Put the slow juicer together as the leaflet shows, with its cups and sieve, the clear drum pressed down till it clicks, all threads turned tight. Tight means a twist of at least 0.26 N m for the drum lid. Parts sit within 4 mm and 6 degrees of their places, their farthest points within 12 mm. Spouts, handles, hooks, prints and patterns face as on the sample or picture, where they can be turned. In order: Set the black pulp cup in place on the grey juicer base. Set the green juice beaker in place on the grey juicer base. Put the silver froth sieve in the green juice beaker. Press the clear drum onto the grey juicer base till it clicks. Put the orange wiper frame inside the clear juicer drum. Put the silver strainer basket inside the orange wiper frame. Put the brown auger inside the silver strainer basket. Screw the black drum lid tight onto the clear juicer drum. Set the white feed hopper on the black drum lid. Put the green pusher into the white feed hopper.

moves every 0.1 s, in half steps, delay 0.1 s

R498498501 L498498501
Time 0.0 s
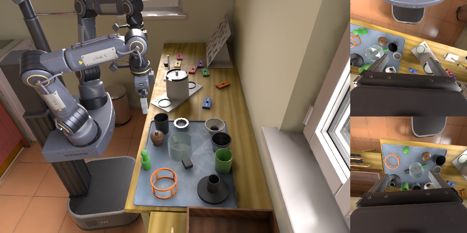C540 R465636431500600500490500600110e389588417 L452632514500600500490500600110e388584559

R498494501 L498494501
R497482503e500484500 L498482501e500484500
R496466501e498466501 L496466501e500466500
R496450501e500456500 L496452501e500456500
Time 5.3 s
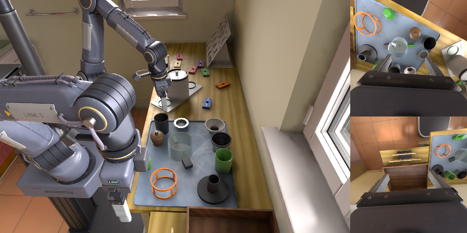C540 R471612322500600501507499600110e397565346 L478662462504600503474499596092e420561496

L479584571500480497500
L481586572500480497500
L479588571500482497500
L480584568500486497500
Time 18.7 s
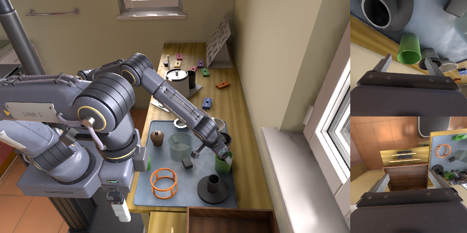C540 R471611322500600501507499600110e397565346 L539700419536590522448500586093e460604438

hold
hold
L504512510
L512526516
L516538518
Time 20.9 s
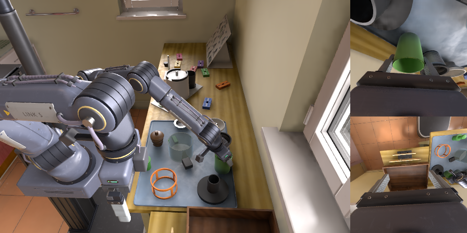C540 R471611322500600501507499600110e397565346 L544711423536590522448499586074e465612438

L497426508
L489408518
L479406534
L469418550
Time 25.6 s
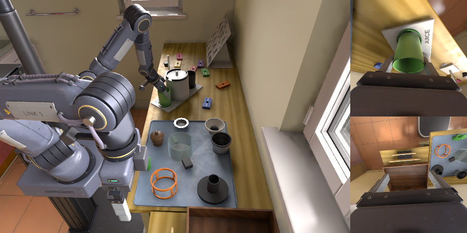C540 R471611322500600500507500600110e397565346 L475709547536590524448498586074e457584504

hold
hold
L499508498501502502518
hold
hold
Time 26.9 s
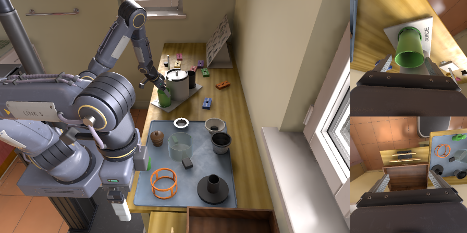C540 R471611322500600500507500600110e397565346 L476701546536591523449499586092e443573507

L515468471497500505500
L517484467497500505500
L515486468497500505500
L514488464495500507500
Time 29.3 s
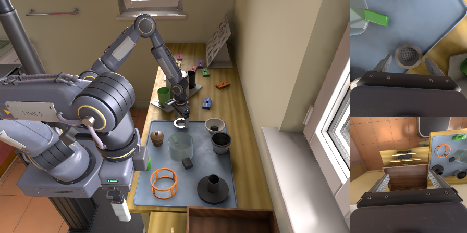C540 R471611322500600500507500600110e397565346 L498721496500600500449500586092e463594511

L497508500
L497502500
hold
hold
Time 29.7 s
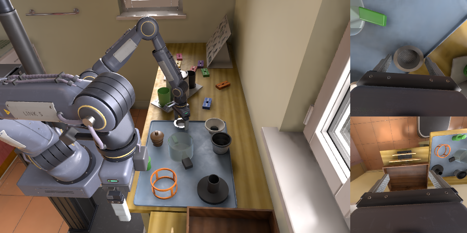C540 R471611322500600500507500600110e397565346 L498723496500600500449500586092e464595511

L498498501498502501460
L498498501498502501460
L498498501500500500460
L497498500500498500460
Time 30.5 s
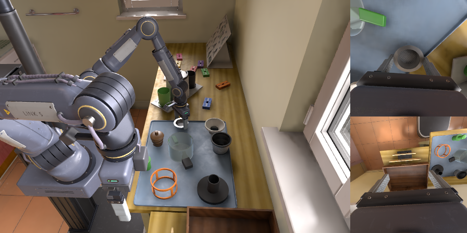C540 R471611322500600500507500600110e397565346 L497722496500600499450500586079e463595512

L487444525e457464527
L477430547
L470428563
L467430568500498500500
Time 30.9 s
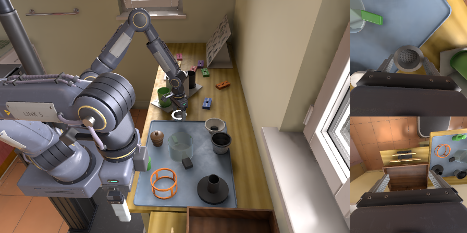C540 R471611322500600501507499600110e397565346 L494710504500600500450500586079e452586519

L465432573
L463436580
L460442582
L460446582500498500500
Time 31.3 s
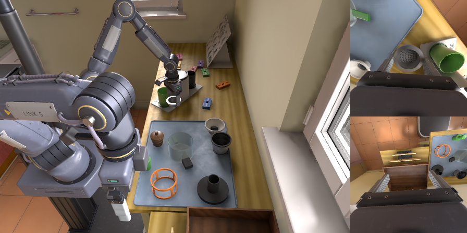C540 R471611322500600501507500600110e397565346 L486696520500600500449501586079e436578524

L459454584
L457464588
L458482586
L463502577
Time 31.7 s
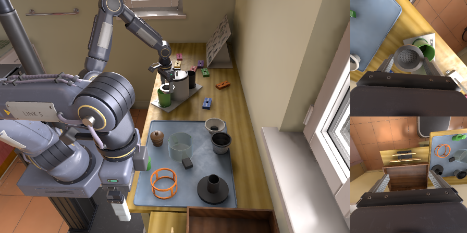C540 R471611322500600500507500600110e397565346 L478689538500600499448501586079e425574526

L472520559
L482528534500498500500
L492522515
L497510505
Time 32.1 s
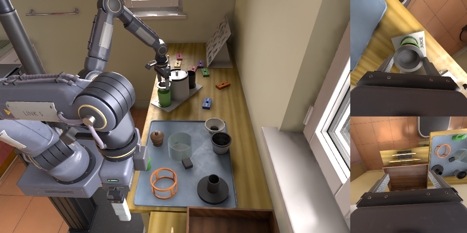C540 R471611322500600500507500600110e397565346 L474694546500600499447501585079e425576530

hold
hold
hold
L496510495501500502500
L493524495503500500500
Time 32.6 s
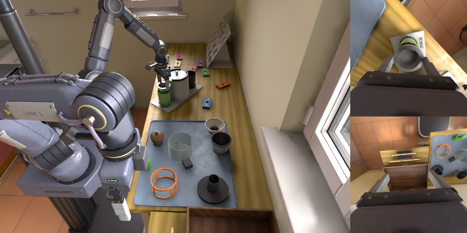C540 R471611322500600500507500600110e397565346 L474694547500600499447501585079e426577530

L495528497
L496524498
L499520498
L499518498
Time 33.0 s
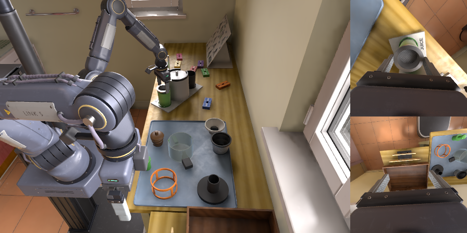C540 R471611322500600500507500600110e397565346 L473700546500600500447500585079e429579531

hold
L497502500
hold
hold
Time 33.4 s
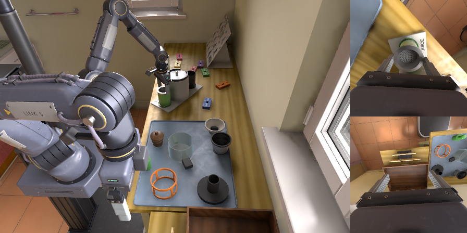C540 R471611322500600500507500600110e397565346 L473702546500600500447500585079e429580532

L497500500500500500510
L497500500500500500508
hold
hold
L500486497
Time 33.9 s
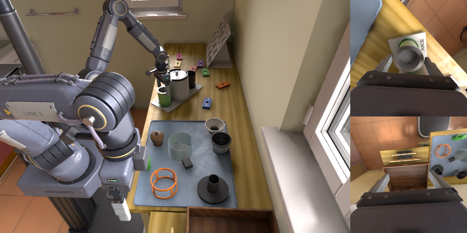C540 R471611322500600500507500600110e397565346 L473702546500600500447500585087e429580532

L502464493
L507450478500504500500
L513452454500510500500e480476480
L522458428500516500500
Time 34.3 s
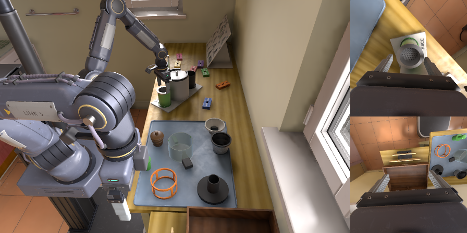C540 R471611322500600500507500600110e397565346 L474695543500600500449500586087e426576528

L526464408500522500500
L529472399500526500500
L527478394500528500500
L527482397500528500500
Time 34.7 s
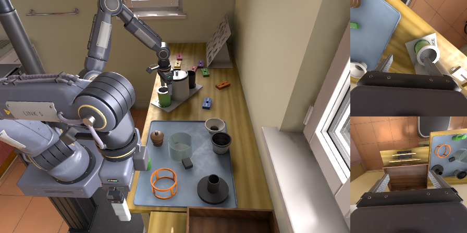C540 R471611322500600500507500600110e397565346 L480688524500600501464499593087e427572523

L523486393498528501500
L522492394498528501500
L519498394499528498500
L519504391499530498500
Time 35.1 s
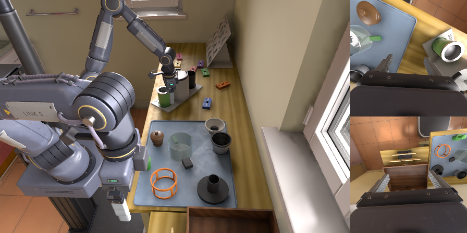C540 R471611322500600500507500600110e397565346 L485686502499600501483499599087e433573518

L518510389500530500500e554518477
L517516395500528500500
L516520396497528500500
L516524396497528500500
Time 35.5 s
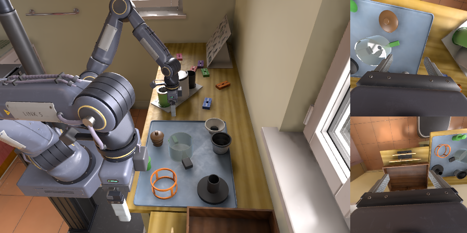C540 R471611322500600500507500600110e397565346 L490689479500600501505499600087e446577512

L516530396500526500500
L516534399500524500500
L515534408499522498500
L511534424499518498500
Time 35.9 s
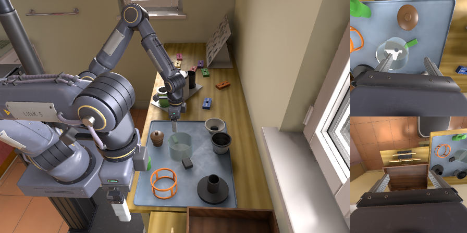C540 R471611322500600500507500600110e397565346 L493695457499600501523499597087e459584500

L506528449499510498500
L502520475
L501508492500502500500
hold
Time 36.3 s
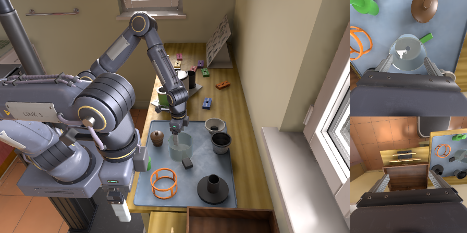C540 R471611322500600501507499600110e397565346 L495701448500600500529500596087e463588494

hold
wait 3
L498498504
hold
hold
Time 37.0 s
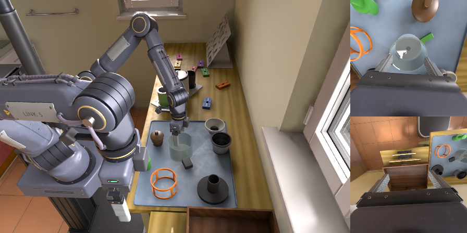C540 R471611322500600501507499600110e397565346 L495701448500600501530500595087e463588494

hold
L502516499499500498490
L504532499
L504542499e524530495
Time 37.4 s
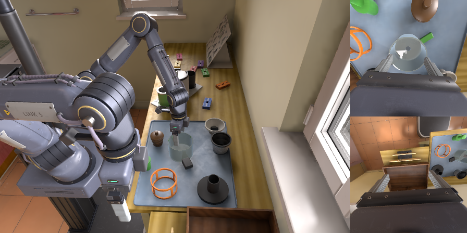C540 R471611322500600501507499600110e397565346 L495703448500600500530500595087e465590494

L501542502
L498536501
L498524501
L498512501
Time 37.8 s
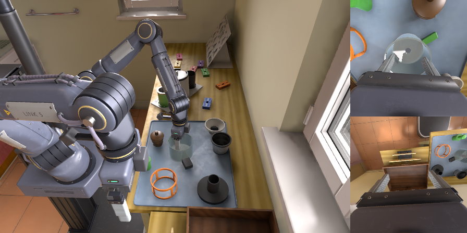C540 R471611322500600501507499600110e397565346 L496711447500600500530500595077e469594492

L498504501
hold
hold
L498500501500500500525
L498502501
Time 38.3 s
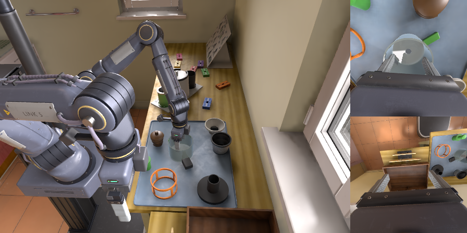C540 R471611322500600501507499600110e397565346 L496712447500600500530500595077e469595492

hold
hold
hold
hold
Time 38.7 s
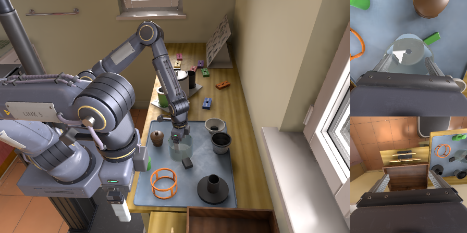C540 R471611322500600501507499600110e397565346 L496713447500600500530500595094e469595492

hold
L498496504
L499478514500498500500
L499458530500494500500
L498446552499484498500
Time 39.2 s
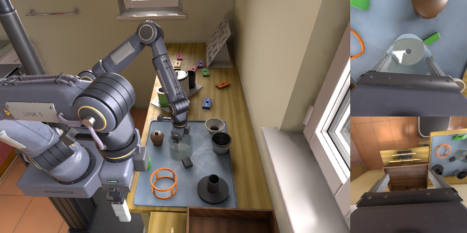C540 R471612322500600501507499600110e397565346 L496710449500600500529500596095e467592495

L496446572499470498500
L497448585500462500500
L498452586498460501500
L498456584500460500500
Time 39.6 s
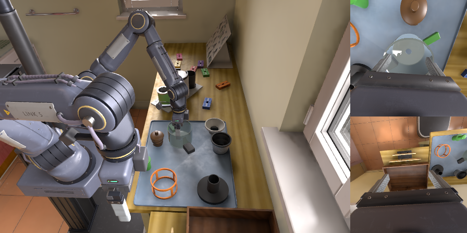C540 R471611322500600501507499600110e397565346 L496700464500600500508500600095e457584505

L497456582500460500500
L497456579500458500500
L496458578500460500500
L496460575500460500500
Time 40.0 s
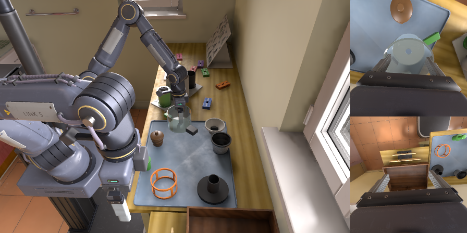C540 R471611322500600501507499600110e397565346 L495691481500600499478501598095e446577512

L498460574500460500500e457484527
L498460574500460500500
L498460571500460500500
L496460569500460500500
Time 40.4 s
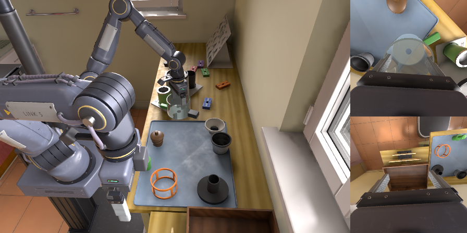C540 R471611322500600500507500600110e397565346 L495683496500600499451501587095e437574517

L498458571500460500500
L498458571500460500500
L498458571502460499500
L496458572501460502500
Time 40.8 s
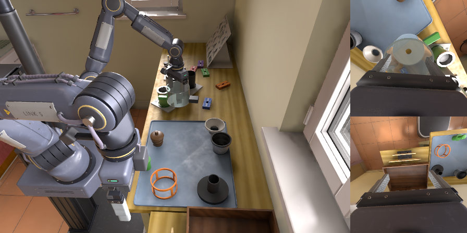C540 R471611322500600500507500600110e397565346 L495675511500600499428500569095e430571518

L495458571500460500500
L496458572500460500500
L495458573502460499500
L497462576500460500500
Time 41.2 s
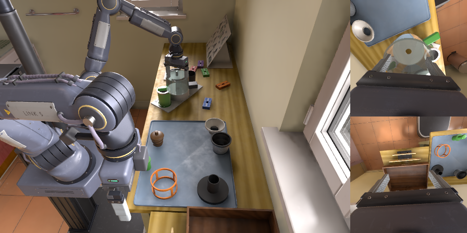C540 R471611322500600500507500600110e397565346 L494666526500600499411500545095e426570519

L497466579500460500500
L497474585500458500500
L495480586502458499500
L497490588502460499500
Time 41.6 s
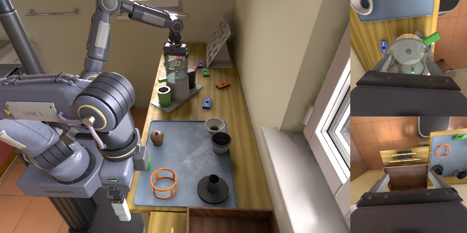C540 R471611322500600500507500600110e397565346 L494660543500600499401500517095e426571521

L498498592500460500500
L498510592500462500500
L498518586500466500500
L497522566503476500500
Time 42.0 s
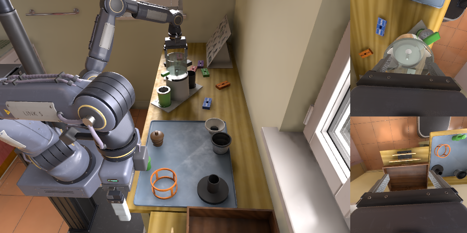C540 R471611322500600500507500600110e397565346 L494661562500600499401500488095e431576526

L497520542503488500500e514522522
L499510520
hold
L499496498
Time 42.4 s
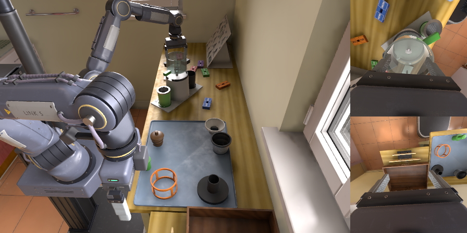C540 R471611323500600500507500600110e397565346 L494665570500600500402500480095e433579529

hold
hold
hold
L497512497
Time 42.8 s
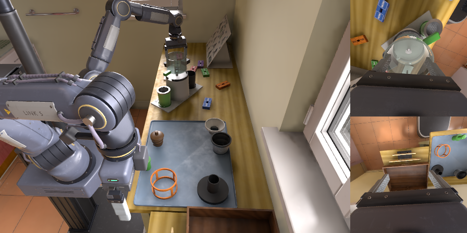C540 R471611323500600500507500600110e397565346 L494665570500600500402500480095e433579529

L498528494
L499536496
L499530498
L497526500
